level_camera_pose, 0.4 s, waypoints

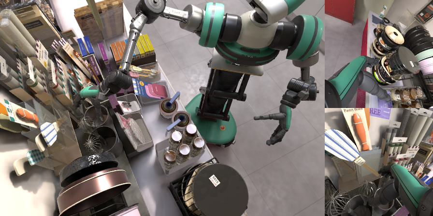R -306 751 342, -30 86 -42, -92 -14 38, 85, tips 15 -4 124, 21 97 126, 4 97 125, -13 97 121, -27 94 107. L 424 811 279, -84 47 -27, -46 -35 82, 96, tips 15 12 123, 21 -106 124, 4 -106 125, -13 -107 122, -28 -104 102. Camera 2006, 0 90 43, 100 0 0
R424688336470586458408486538085t500500500i500500500m500500500r500500500l500500500 L606703320416547473454465582096t500500500i500500500m500500500r500500500l500500500

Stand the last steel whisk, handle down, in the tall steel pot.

R424685345471587459404474511085l499503498
